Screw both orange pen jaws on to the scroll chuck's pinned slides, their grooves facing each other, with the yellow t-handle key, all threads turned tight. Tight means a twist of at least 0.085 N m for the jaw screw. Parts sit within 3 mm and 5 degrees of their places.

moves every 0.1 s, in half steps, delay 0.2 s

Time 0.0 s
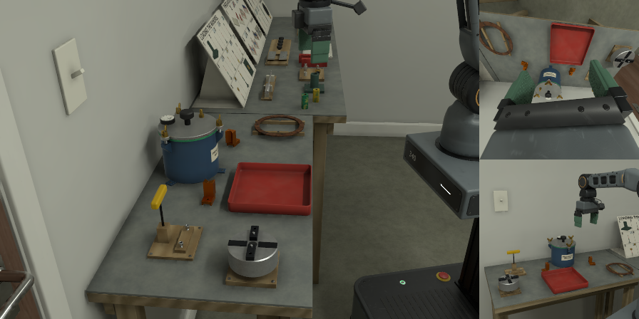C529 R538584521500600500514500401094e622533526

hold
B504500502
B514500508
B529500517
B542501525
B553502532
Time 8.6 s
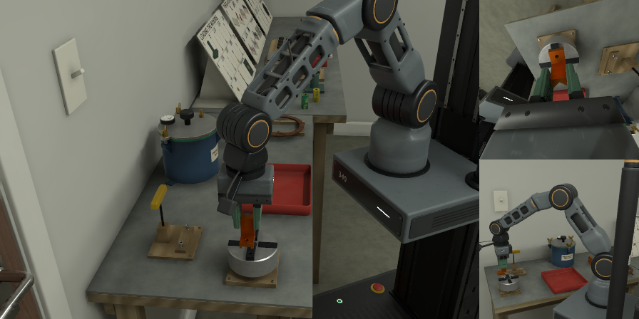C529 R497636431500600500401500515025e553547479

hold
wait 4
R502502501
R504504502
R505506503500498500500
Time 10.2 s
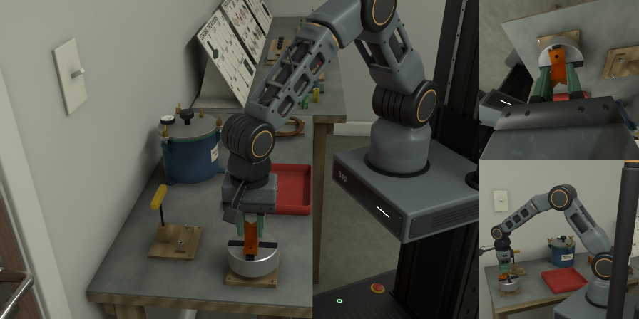C529 R499641432500600500401500514025e553547479

R500512500
R501510498
R500500500
hold
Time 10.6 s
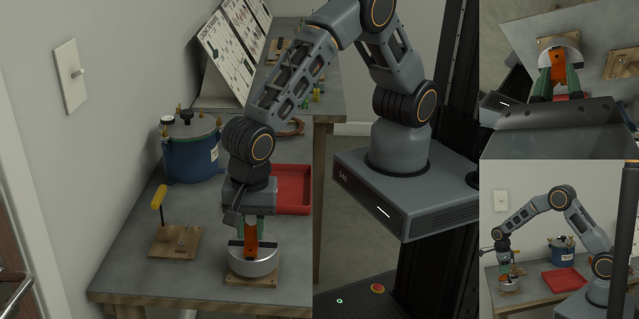C529 R499642432500600500401500514025e553548478

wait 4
R500500500500500500531
hold
hold
hold
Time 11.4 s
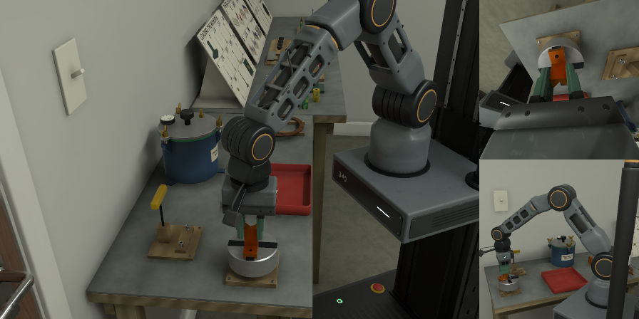C529 R499642432500600500401500514025e553547478

hold
hold
hold
hold
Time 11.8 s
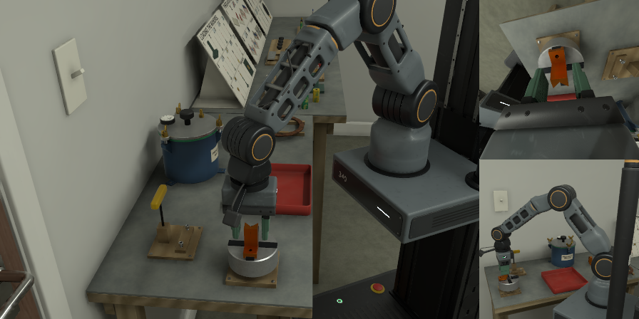C529 R499642432500600500401500514053e553548478

R500492500
R500478500
R500454504500498500500
R500430513500492500500
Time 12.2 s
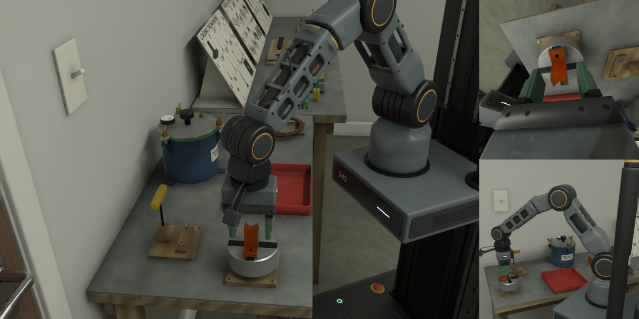C529 R499640432500600500401500514056e553547479

R503430541500478500500
R505460580500460500500
R505492606500448500500
R505510615501442498500
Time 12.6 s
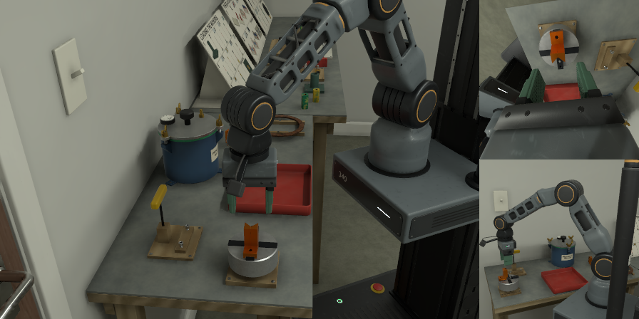C529 R500628443500600500400500494056e559541486

R506516613501440498500
R506518613500440500500
R506518613500440500500
R505518615500440500500
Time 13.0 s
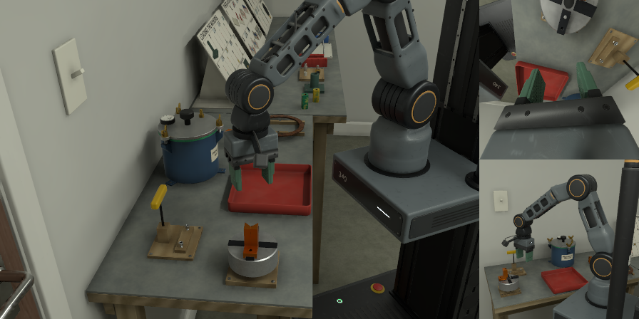C529 R500631464500600499409500458056e564536497

R505520615502442501500
R507520616502442501500
R508518614503440499500
R505518615501440498500
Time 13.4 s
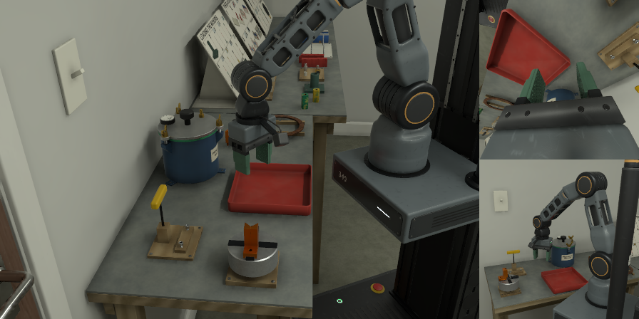C529 R502635488500600499435499424056e567534504

R505520615500440500500
R505520615502440501500
R505520615502440501500
R505518615503442499500
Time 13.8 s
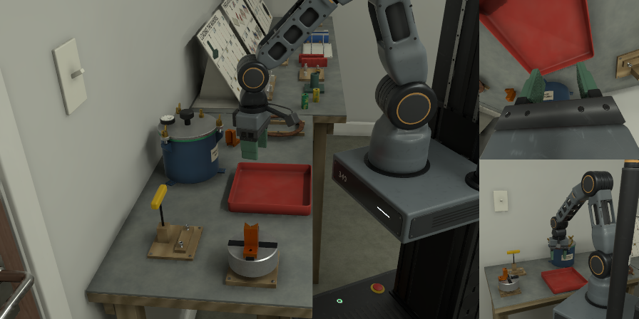C529 R503639511500600499473499404056e567534511

R507520616503442499500
R505520615502440501500
R503520616502440501500
R498520616500440500500
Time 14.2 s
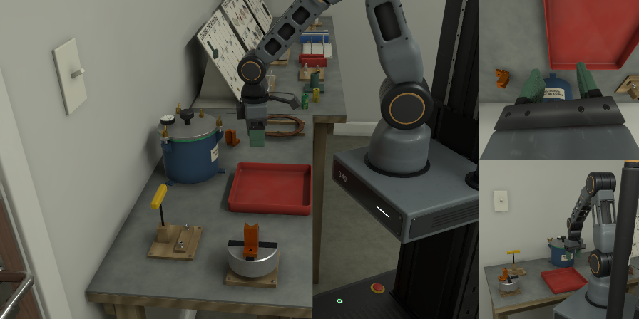C529 R504643538500600499520499402056e563535518

R488520614500442500500
R478520613502442501500
R466520610503444499500
R457518606503446499500
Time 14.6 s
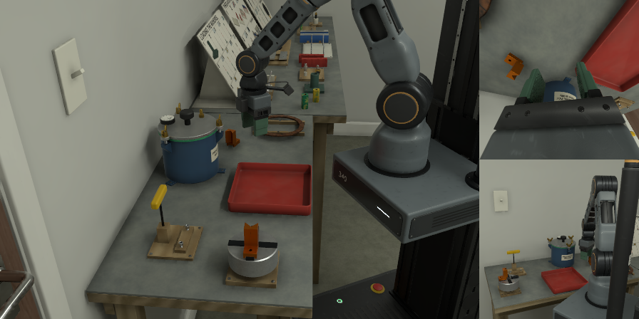C529 R502646558500600499554499416056e557540529

R457518597502450501500
R461516583502458501500
R470512563502468501500
R479508541502478501500
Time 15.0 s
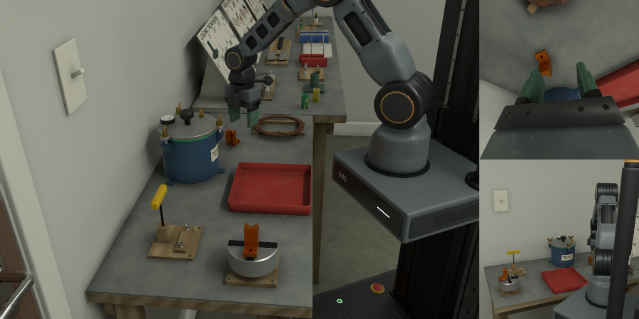C529 R493650579501600500582499443056e549549540

R490504522500488500500
R496502509
R496500503
hold
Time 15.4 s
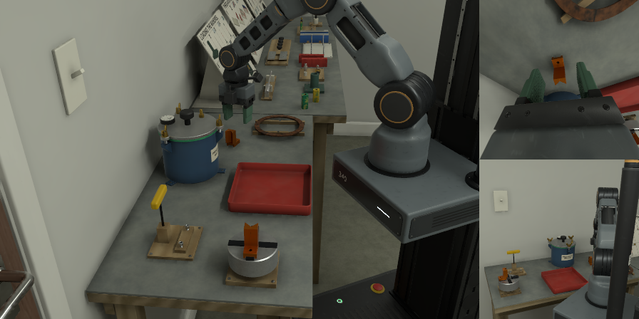C529 R491651584501600499586499449056e546553543

hold
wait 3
R494506493502500501488
R490516484
R480530473500498500500
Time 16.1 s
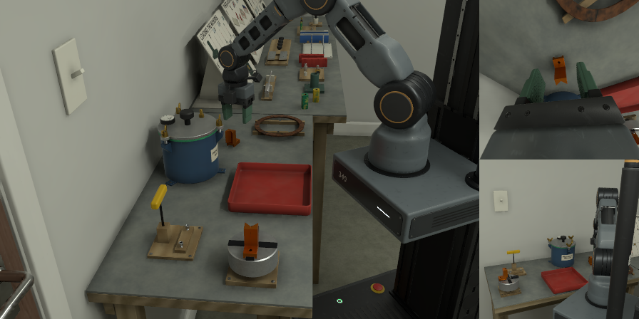C529 R491651584500600500586499449056e546553543

R474542466
R476548471
R487544481
R494534490
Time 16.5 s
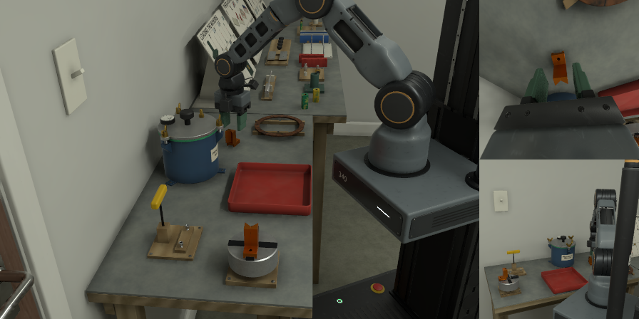C529 R487658578500600500587500450044e541556542

R497524496
hold
R502504501
hold
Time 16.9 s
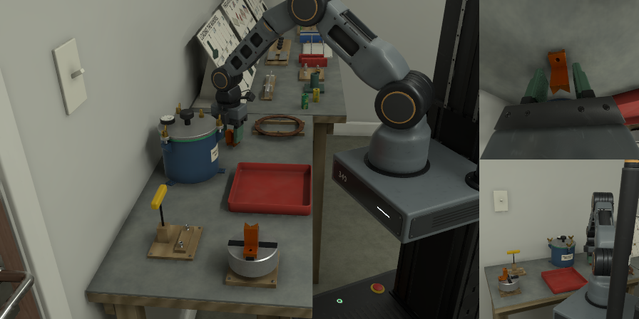C529 R485664576500600500587500450044e539559543

hold
R500498500500498500460
R500498500500498500460
R500500500500500500460
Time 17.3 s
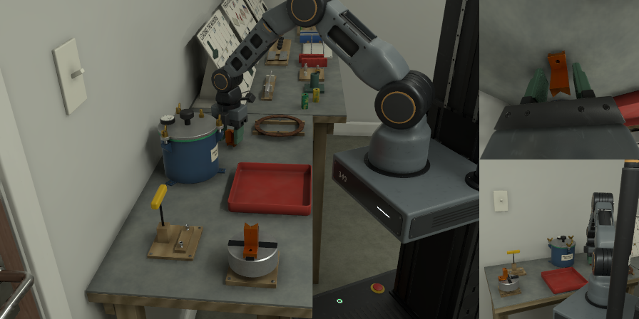C529 R485664576500600500587500450044e539559543

hold
hold
R500500500500500500464
hold
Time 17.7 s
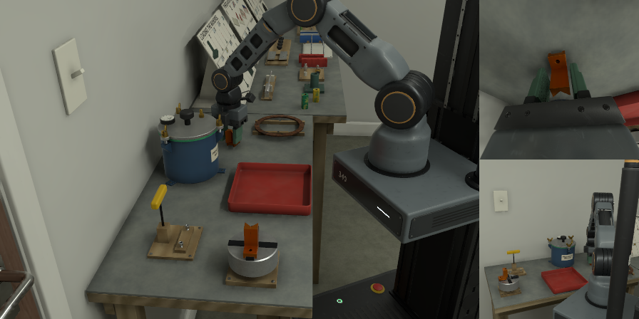C529 R485664576500600500587500450027e539559543

hold
R500498500
R500484500
R501466498
R510440483500498500500
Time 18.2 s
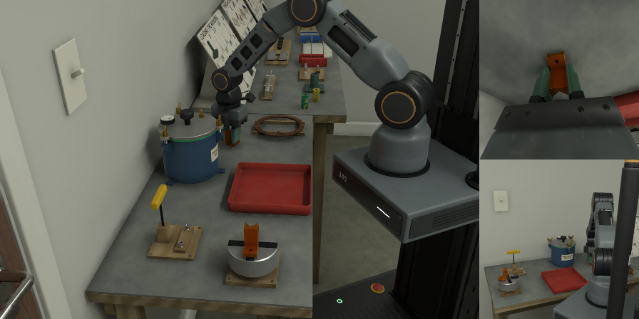C529 R485664576500600500587500450025e539558543

R519422465
R532416442500496500500
R540422428500494500500
R544426417498492499500
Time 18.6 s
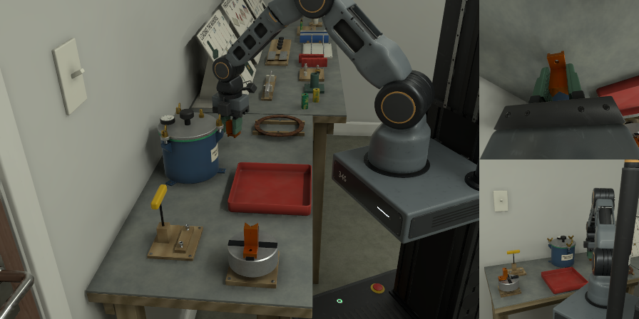C529 R488651571500600500587500451025e547548536

R544432412498492499500
R536442404498492499500
R530454395500492500500
R518472387498492499500
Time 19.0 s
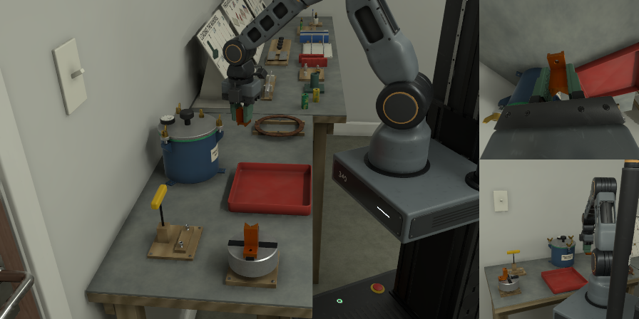C529 R497637554499600500590501456025e561537523

R507486382498490499500
R501496381498490499500
R498500377500490500500
R498502377498490499500
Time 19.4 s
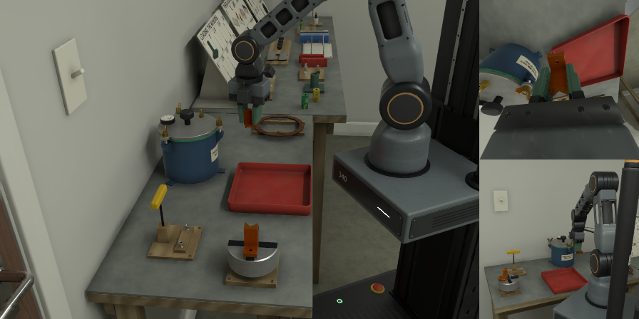C529 R501631528500600500593500463025e569533515

R497502379498490499500
R497502379498492499500
R498502377500492500500
R498502377500490500500
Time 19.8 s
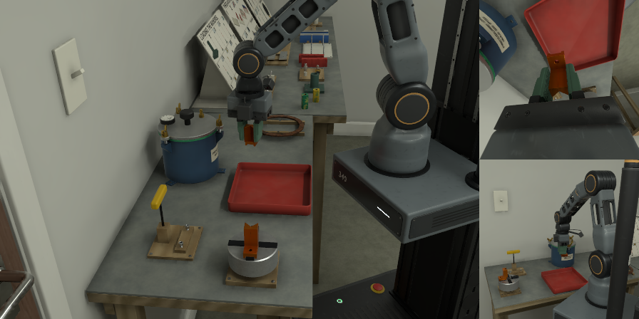C529 R501632507500600501595500468025e569533509

R498502377497490501500
R497502379497490501500
R497502379498490499500
R498504377498490499500
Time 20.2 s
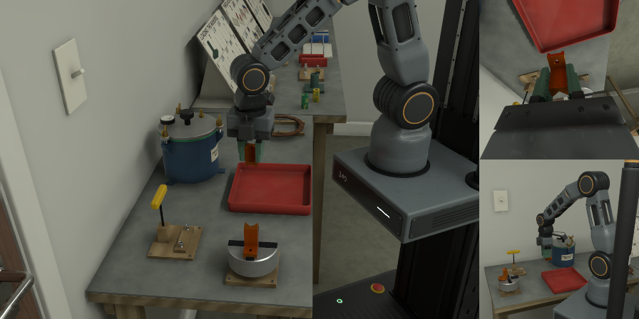C529 R501632482500600500597500474025e566535502

R498504377498490499500
R497506379499490502500
R497512388499492502500
R500528416498494499500
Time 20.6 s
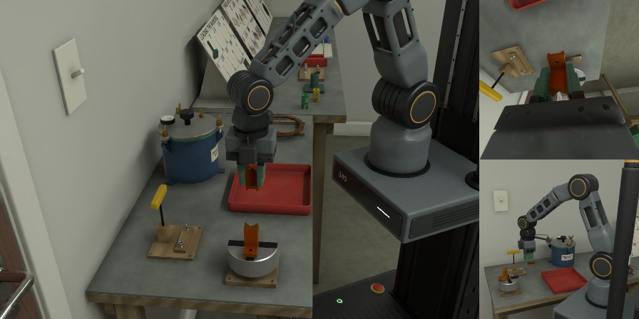C529 R500632457500600500598500481025e561538492

R499540446498496499500
R499540475
R500530491
R501516498
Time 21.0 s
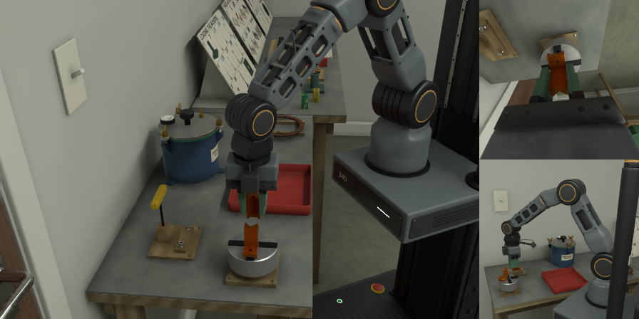C529 R500638442500600500599500485025e556543484

R500506500
hold
hold
hold
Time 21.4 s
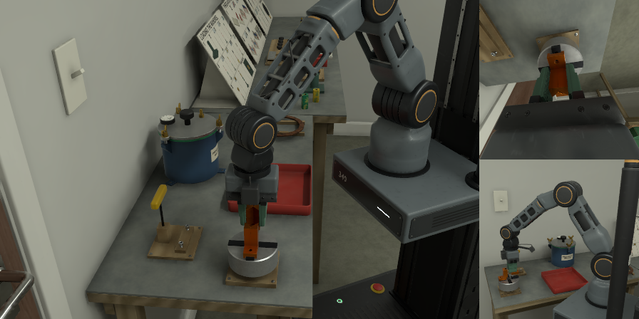C529 R500641441500600500599500485025e555544484

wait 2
R500502500
R500504500
R498508499
R498510499
R500510500
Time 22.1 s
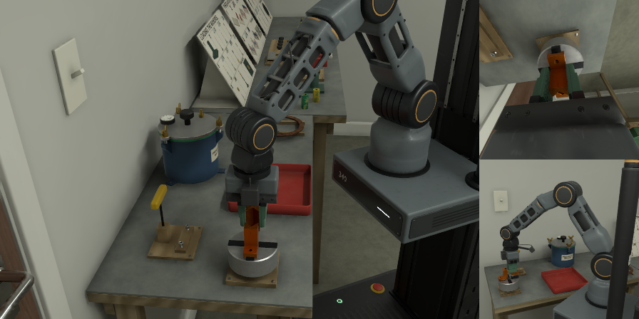C529 R500643441500600500599500485025e555544483

R500510500
R500508500
R500508500
R500510500
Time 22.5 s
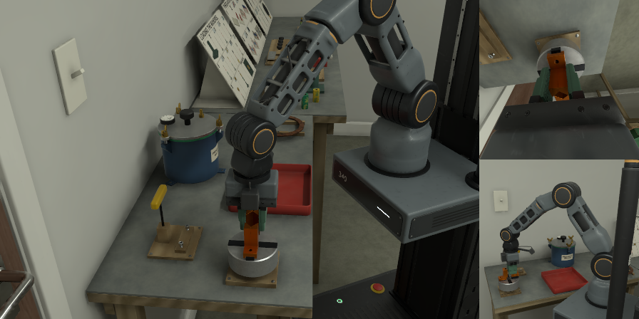C529 R500645441500600500599500485025e554545483

R500510500
R500510500
R500508500
R500508500
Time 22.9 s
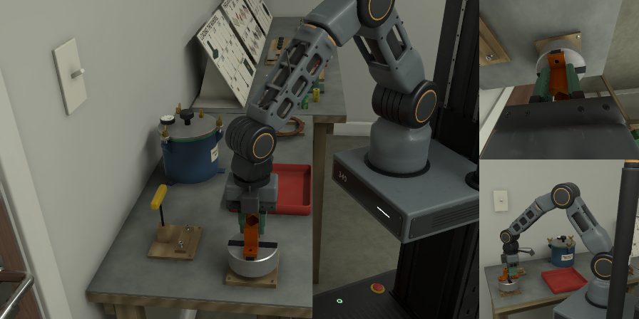C529 R500646441500600500599500485025e553546482

R500500500
hold
hold
hold
hold
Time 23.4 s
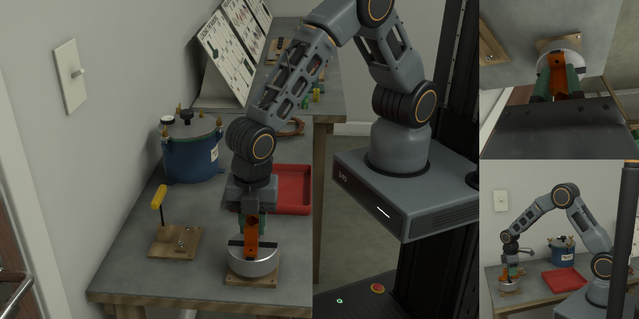C529 R500646441500600500599500485025e553546482

hold
R500500500500500500525
hold
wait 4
R500498500
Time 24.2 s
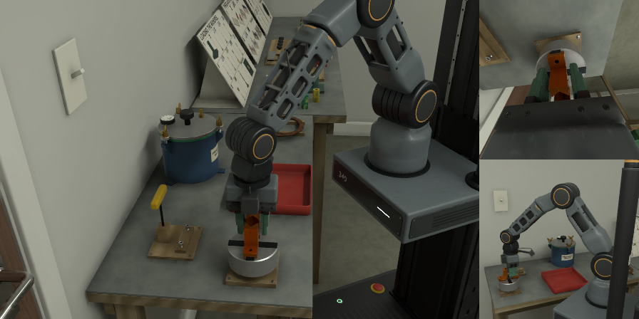C529 R500646441500600500599500485049e553546482

R500488500
R500472500
R495444502500506500500
R489422504500516500500
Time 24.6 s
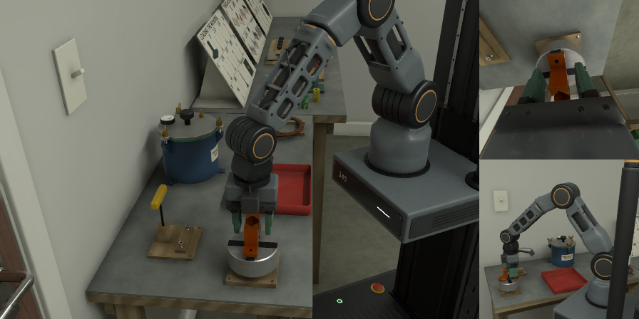C529 R500645441500600500599500485050e554545483

R476436509500540500500
R463468513500562500500
R452498517500576500500
R454510518500578500500
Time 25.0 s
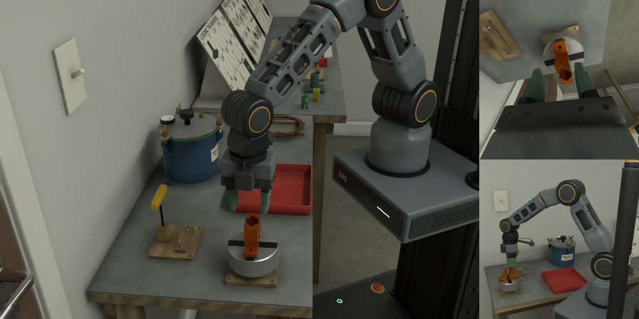C529 R495632443500600500592500460050e556542486

R454520518500578500500
R455528516500576500500
R454538518500578500500
R455546516499578502500
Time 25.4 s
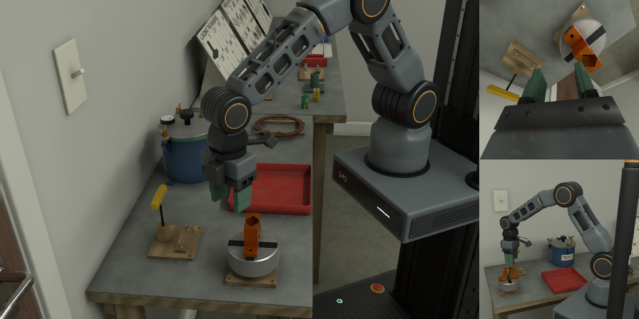C529 R487635446500600500562500421050e549547485

R455554516499576502500
R455558516500574500500
R460560514500560500500
R471560511500540500500
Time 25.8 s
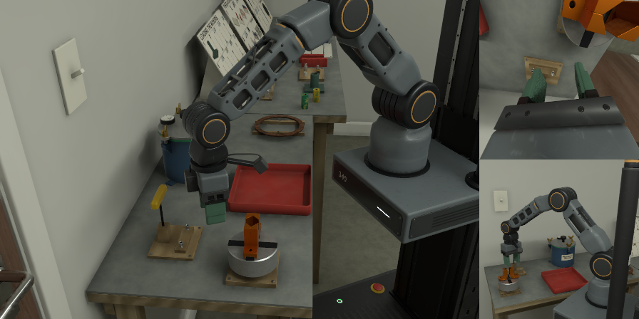C529 R477645449500600500511500401050e540554484

R482548505499520502500
R490532502
R497514501
R500504500
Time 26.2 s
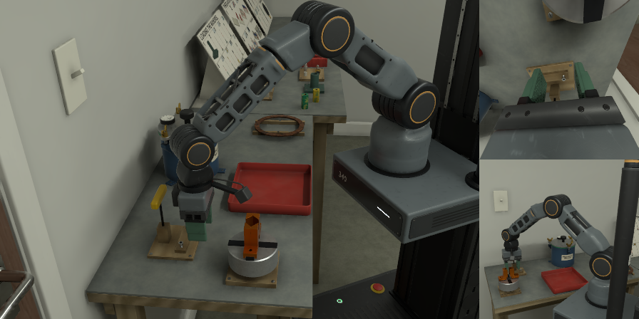C529 R472656451500600500485500401050e535560483

hold
hold
R500500500
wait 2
R488506501500500500476
R475512501
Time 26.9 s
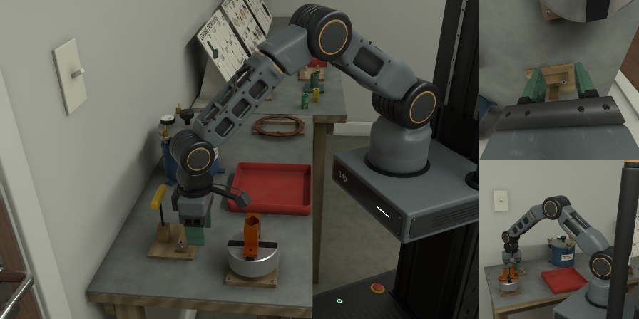C529 R472657451500600500486499401050e534561483

R468524503
R469530501
R479530501502500501500
R491522500
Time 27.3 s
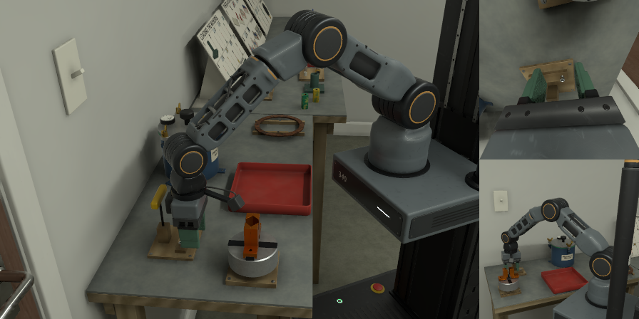C529 R466661451500600500486500401038e530567482

R500512500500500500500
hold
hold
hold
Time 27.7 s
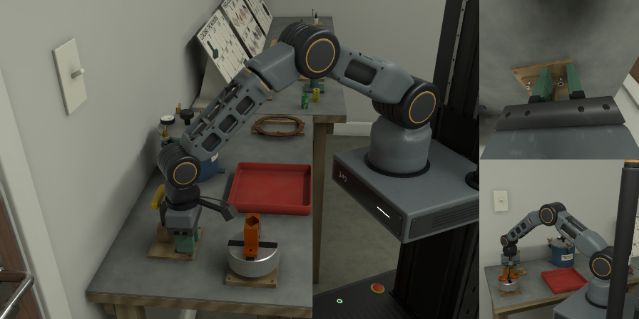C529 R465664451500600500486500401026e529569482

hold
R500500500500500500474
hold
hold
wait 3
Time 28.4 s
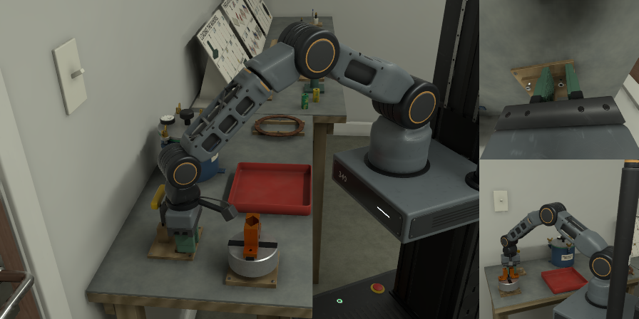C529 R465664451500600500486500401010e529569482

hold
hold
R500492500
R500480500
R508458497
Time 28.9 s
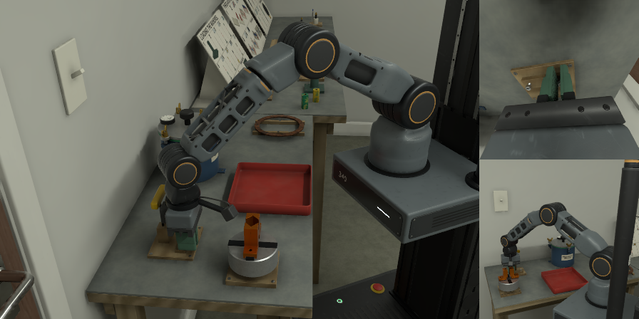C529 R465664451500600500486500401008e529569482

R522434495500502500500
R539422483500518500500
R554420466500546500500
R557430449500568500500
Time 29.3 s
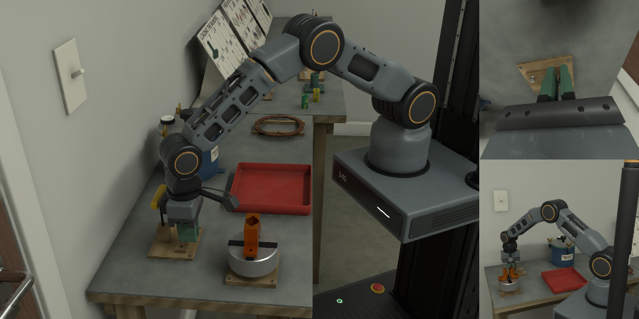C529 R469652450500600500481500402008e535560483

R553440443500580500500
R550452442501584498500
R547460443500584500500
R547470443500586500500
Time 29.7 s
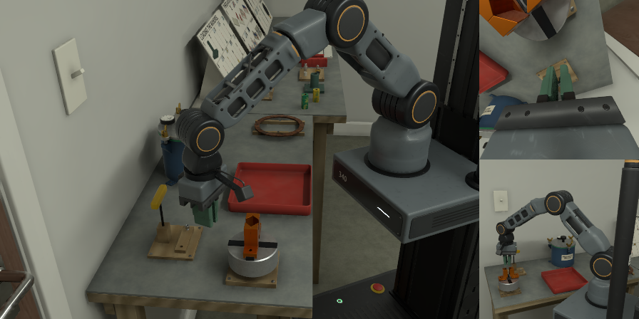C529 R479640441499600500439500421008e544553480

R549480443498586499500
R549490443498584499500
R548496445500584500500
R540512461500570500500
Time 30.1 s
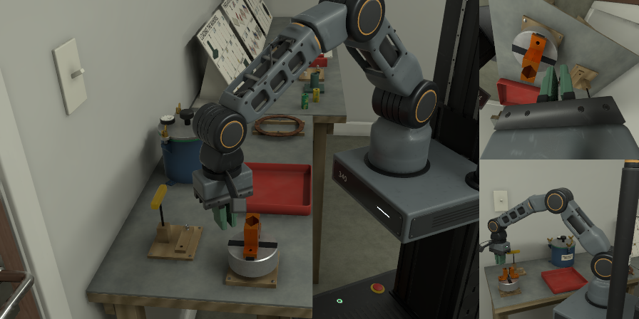C529 R489635429500600500405500470008e550551477

R527538489500546500500
R516550508500524500500
R507542508
R502524501
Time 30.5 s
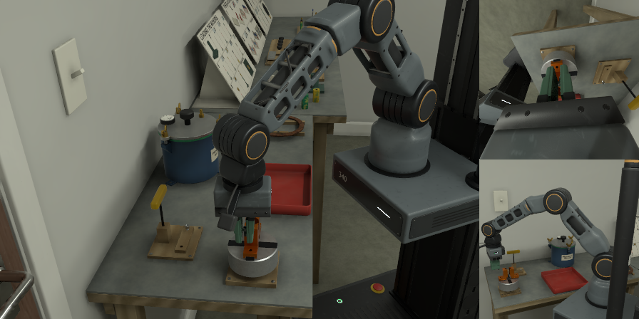C529 R497639423500600501401500513008e551551474

R500510500
hold
hold
hold
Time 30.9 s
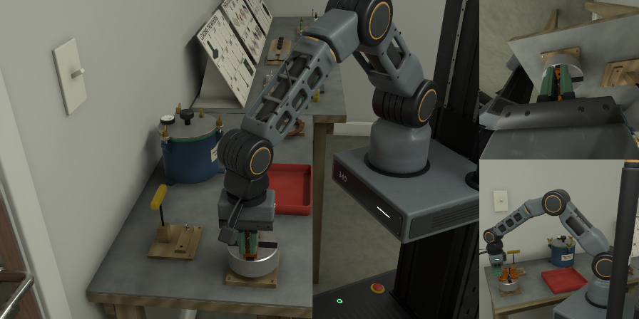C529 R497644423500600501401500514008e550552473

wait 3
R500502500
R502506501
R502510501
R500510500
R500510500
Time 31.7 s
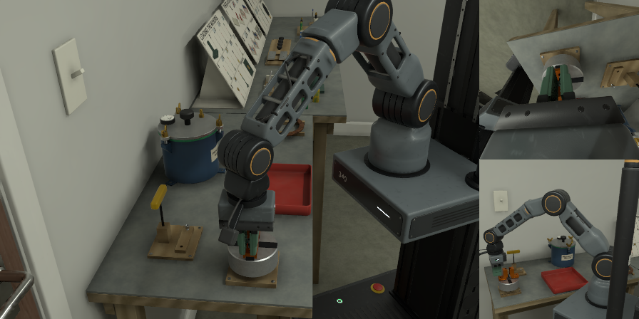C529 R498645424500600501401500514008e550552473

R500510500
R500510500
R500510500
R500510500
